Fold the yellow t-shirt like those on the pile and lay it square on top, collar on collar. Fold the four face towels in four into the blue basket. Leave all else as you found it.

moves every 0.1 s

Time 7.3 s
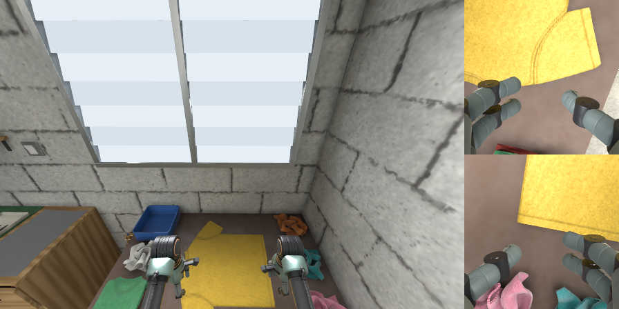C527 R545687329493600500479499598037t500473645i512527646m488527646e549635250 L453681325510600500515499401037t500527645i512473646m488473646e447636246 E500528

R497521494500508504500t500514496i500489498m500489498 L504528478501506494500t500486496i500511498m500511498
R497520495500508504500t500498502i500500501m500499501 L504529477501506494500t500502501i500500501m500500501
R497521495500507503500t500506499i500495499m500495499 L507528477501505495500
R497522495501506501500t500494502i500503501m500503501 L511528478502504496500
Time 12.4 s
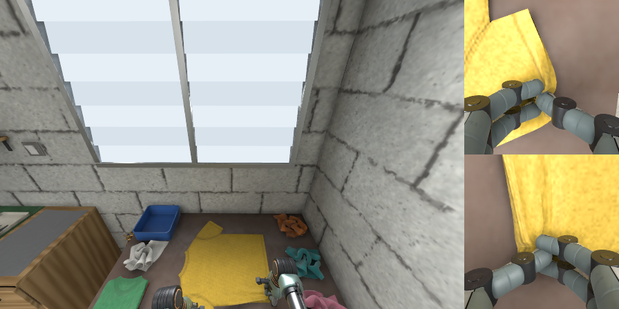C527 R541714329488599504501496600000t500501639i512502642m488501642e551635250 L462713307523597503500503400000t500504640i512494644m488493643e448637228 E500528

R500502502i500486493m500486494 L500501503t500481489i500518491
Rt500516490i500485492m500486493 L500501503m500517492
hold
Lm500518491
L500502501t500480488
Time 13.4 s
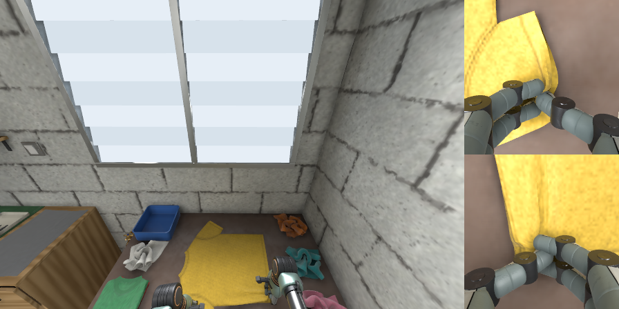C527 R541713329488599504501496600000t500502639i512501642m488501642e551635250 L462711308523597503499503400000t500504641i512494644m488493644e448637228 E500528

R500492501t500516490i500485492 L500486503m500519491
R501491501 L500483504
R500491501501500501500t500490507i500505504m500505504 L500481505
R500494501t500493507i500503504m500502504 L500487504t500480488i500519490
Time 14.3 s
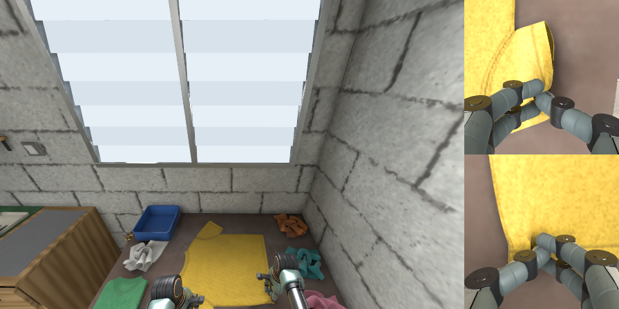C527 R541710330487599504501496600000t500500643i512504646m488503647e551635250 L462704310523597503499503400000t500503641i512494645m488493645e449637229 E500528

Rt500495502i500501500m500501500
Rt500495501
hold
Rt500496501
Rt500497501i500500499m500500499
hold
Rt500495501i500503500m500503500
R500499499500500499500t500484503i500512502m500512502
R500499500t500473503i500522502m500522502
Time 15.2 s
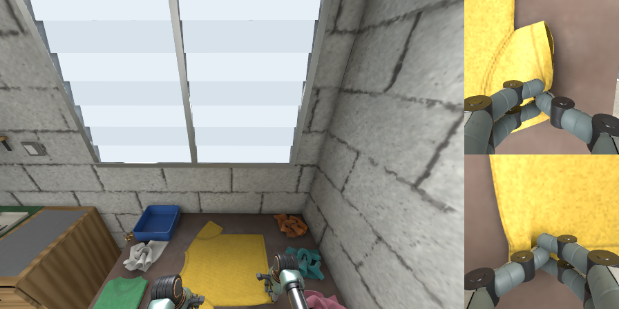C527 R541710330487599504501496600000t500496642i512506646m488506646e551635250 L462704310523597503499503400000t500503641i512494645m488493645e449637229 E500528

R499499500501500498500t500473502i500525501m500524501
R500499500i500517500
R500499500500500498500t500492500
R500499500500500498500t500498500
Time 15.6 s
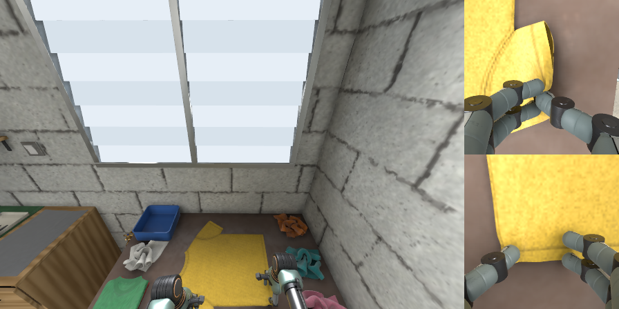C527 R541709331490599504501496600042t500470645i512529647m488529647e550635250 L462704310523597503499503400000t500503641i512494645m488493645e449637229 E500528

R500499500m500501500
R500499500501500499500i500500499
R500499500501500498500m500499499
Rt500501500i500499499
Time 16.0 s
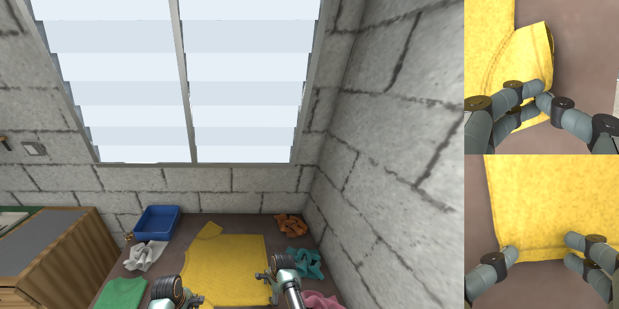C527 R541709331492600505501495600043t500469645i512529647m488529647e549635250 L462704310523597503499503400000t500503641i512494645m488493645e449637229 E500528

R500499500500500498500t500501501i500499500
R500499500
R499499500500501498500
R500501500
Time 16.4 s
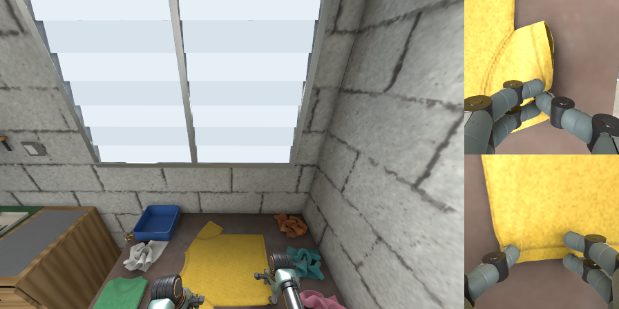C527 R541710331494600505501495600041t500470646i512528647m488528646e548635250 L462704310523597503499503400000t500503641i512494645m488493645e449637229 E500528

R500504500
R501505499
R500503499
hold
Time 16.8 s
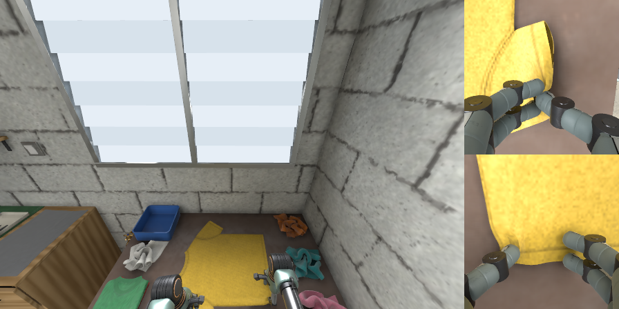C527 R541711331495600505501495600041t500470646i512528647m488528646e548634251 L462704310523597503499503400000t500503641i512494645m488493645e449637229 E500528

hold
hold
R500500499
R500502499
R500503499
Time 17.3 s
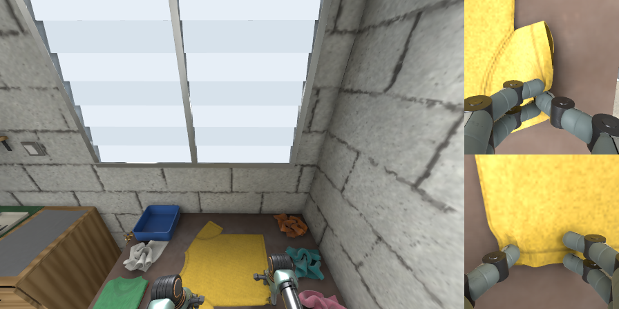C527 R541712331495600505501495600041t500470646i512528647m488528646e548634251 L462704310523597503499503400000t500503641i512494645m488493645e449637229 E500528

R500503499
R501503499t500501500
R501503499
hold
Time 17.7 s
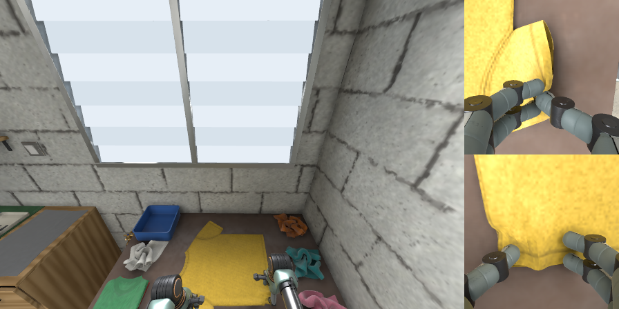C527 R541713332495600505502495600041t500471646i512528647m488528646e548634252 L463704310523597503499504400000t500503641i512494645m488493645e449637230 E500528

R501503499501499500500
Rt500501500
hold
Lt500479487
hold
hold
R501503499
Li500520489
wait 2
R501503500t500503500i500498500m500498500
Rt500509498i500493499m500494499
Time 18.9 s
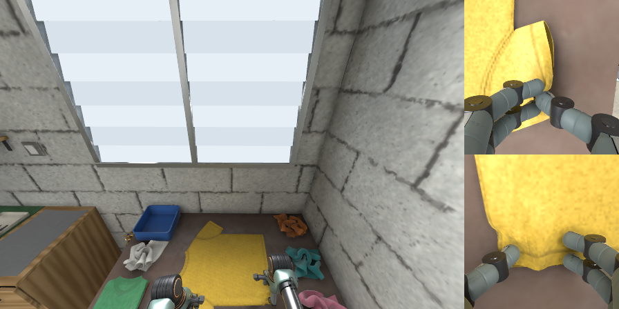C527 R541713332495600505501495600041t500470645i512528647m488528646e548634253 L463704311523597503499504400000t500503641i512494645m488493645e449637230 E500528

R501503501t500518495i500487497m500487497
R501502502t500528490i500480494m500480494
R501501502t500528488i500479493m500478493
R500501501t500517493i500485495m500484495
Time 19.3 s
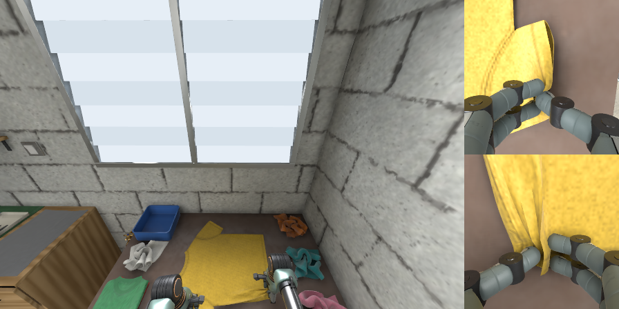C527 R541713332495600505501495600000t500494638i512510642m488512642e548634252 L462704310523597503499503400000t500503641i512494645m488493645e449637229 E500528

R500501501t500504500i500493499m500493499
R500501501t500499503i500497501m500498501
R500502501t500498503i500499501m500500502
R500502501t500494504i500503502m500504503
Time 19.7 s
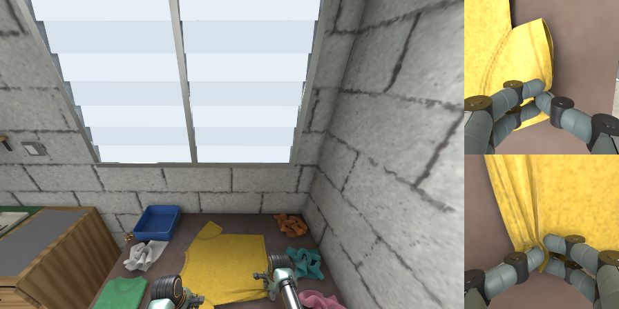C527 R541714334495600506501494600000t500493640i512509644m488508642e549634254 L462704310523597503499504400000t500503641i512494645m488493645e449637230 E500528

R500503502t500488506i500508503m500509504
R500503502t500487506i500509503m500510505
R500503501t500493504i500503502m500506503
R500504500t500501501i500496500m500499501
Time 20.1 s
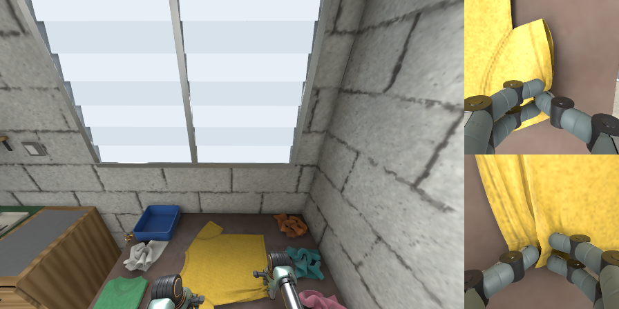C527 R541713335495600506501494600008t500488643i512515646m488512645e549634255 L463704311523597503499504400000t500503641i512494645m488493645e449637230 E500528

R500504499t500510496i500489496m500492497
R500503500t500519491i500482493m500486494
R501503501t500524486i500480490m500481491
R501501502t500520488
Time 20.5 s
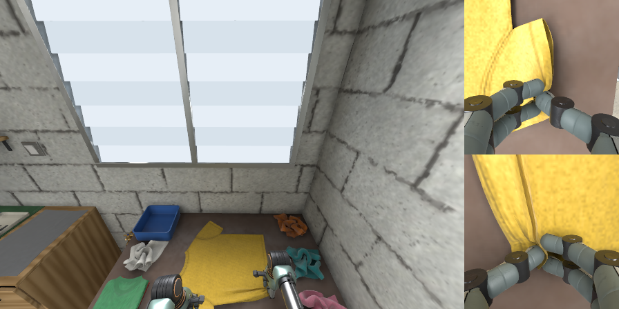C527 R541713336495600505501495600000t500494641i512507644m488507643e549633256 L462704311523597503499503400000t500503641i512494645m488493645e449637230 E500528

R501501502t500520488i500483492m500484493
R500502502t500521488
hold
Ri500482491m500484492
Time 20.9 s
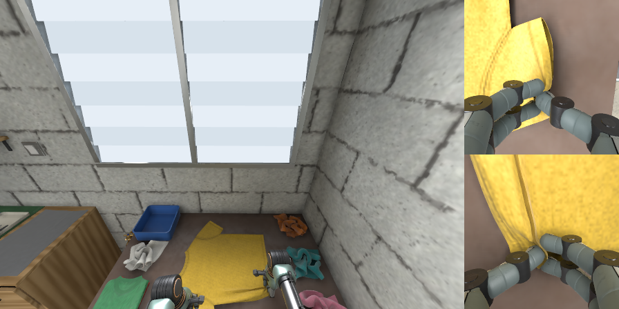C527 R541713336495600505501495600000t500494641i512507644m488505643e549633257 L462704311523597503499504400000t500503641i512494645m488493645e449637230 E500528

R500502501
hold
hold
Rt500522487
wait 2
R500498501
R500496502
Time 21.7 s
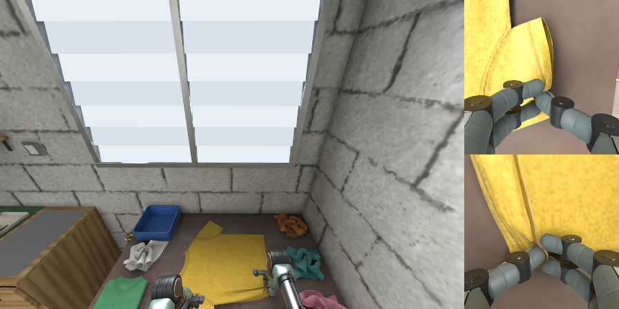C527 R541713337495600505501495600000t500495641i512507644m488505643e549633257 L462704311523597503499504400000t500503641i512494645m488493645e449637230 E500528

R500494502
R500492501i500481490m500483491
R500490500
R500490501499501501500
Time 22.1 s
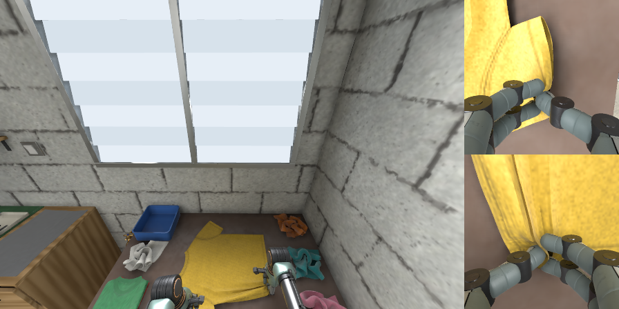C527 R541710337495600505501495600000t500495642i512507644m488505643e548633256 L462704310523597503499503400000t500503641i512494645m488493645e449637229 E500528

R500489502
R501490503499500501500
hold
hold
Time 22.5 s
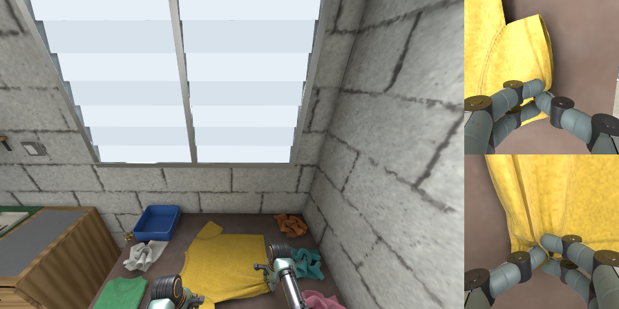C527 R541707338493600504501496600000t500495642i512507644m488505643e549633258 L462704310523597503499503400000t500503641i512494645m488493645e449637229 E500528

R500499499
hold
hold
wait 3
R500504496 L500499499500500498500
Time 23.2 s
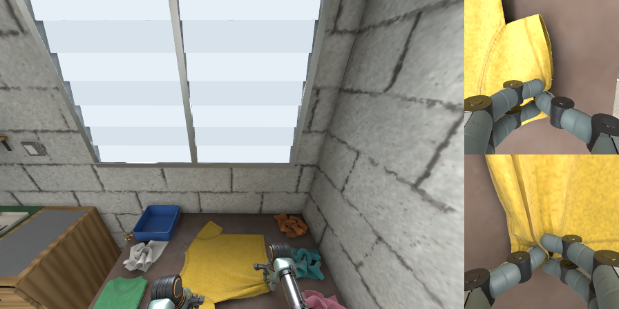C527 R541707338493600504501496600000t500495642i512507644m488505643e549633258 L462704310523597503499503400000t500503641i512494645m488493645e448637229 E500528

R500508492500500501500 L499499499499500495500
R500511490 L499499499499500494500
R500510491m500484492 L499499499499500494500
R500507493t500512493i500490495m500492496 L500500499499500496500
